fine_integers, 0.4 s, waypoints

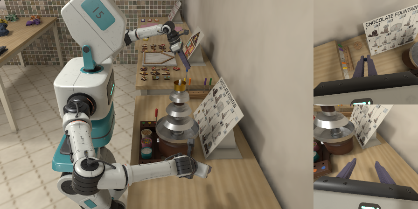R 529 -265 136, 38 66 -64, 87 -50 0, 74. L 547 381 312, 48 -7 -88, -18 -98 -2, 12. Base. Camera 336 -1056 910, 1 86 -51, 100 -2 0
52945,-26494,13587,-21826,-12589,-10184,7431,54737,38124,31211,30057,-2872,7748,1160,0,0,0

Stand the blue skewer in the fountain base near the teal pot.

52960,-26499,13585,-21808,-12611,-10177,7431,47795,25653,35675,29213,-5458,7470,7,-4,0,0
